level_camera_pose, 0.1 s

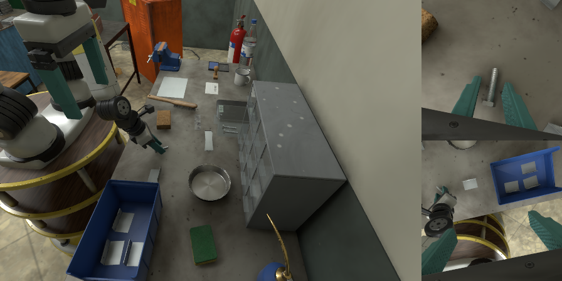R -226 236 343, 0 100 0, -3 0 -100, 110. L -164 623 554, 40 89 22, 48 0 -88, 34. Camera 642, 5 71 70, 100 -8 0
R444559336500600500497500400110 L459656388540589522548500412034

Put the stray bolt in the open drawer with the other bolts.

L459656389540589522547500412000
